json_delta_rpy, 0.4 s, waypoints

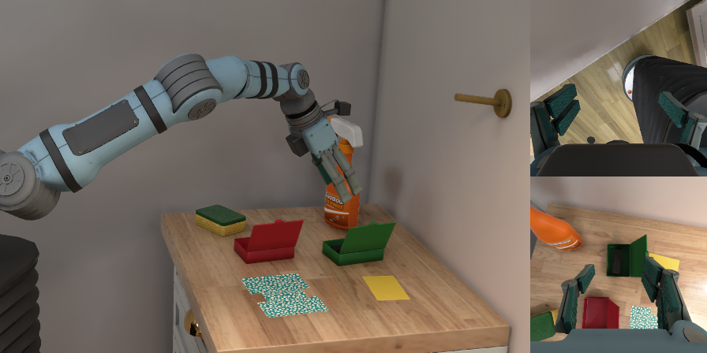R 453 -627 155, 32 -39 -86, -77 -64 0, 76. L 252 290 90, 0 0 -100, 0 -100 0, 120. Camera -1101 -888 674, 92 24 -31, 26 -96 4

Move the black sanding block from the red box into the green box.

{"right": {"position": {"x": -0.3, "y": -0.2, "z": -0.9}, "rotation": {"roll": 0.2, "pitch": 0.2, "yaw": 0.0}, "grip": 0.84}, "left": {"position": {"x": 0.4, "y": -0.2, "z": 0.0}}}
